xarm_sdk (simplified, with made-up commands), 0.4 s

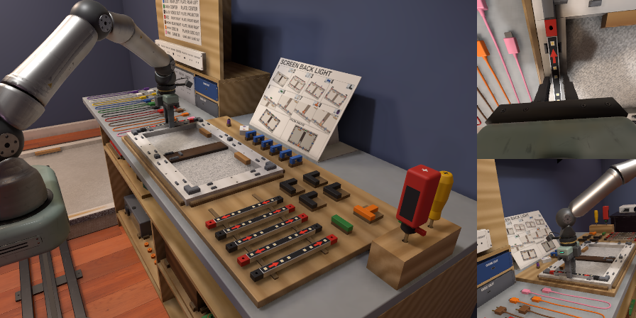R 564 362 50, 0 0 -100, 0 -100 0, 26. Camera 133 -839 502, 47 76 -44, 85 -53 0
arm.set_servo_cartesian([564.2, 361.6, 50.0, 180.0, 0.1, 0.2])
arm.set_gripper_position(199)

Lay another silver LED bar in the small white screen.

arm.set_servo_cartesian([564.1, 358.7, 64.1, 180.0, 0.0, 0.2])
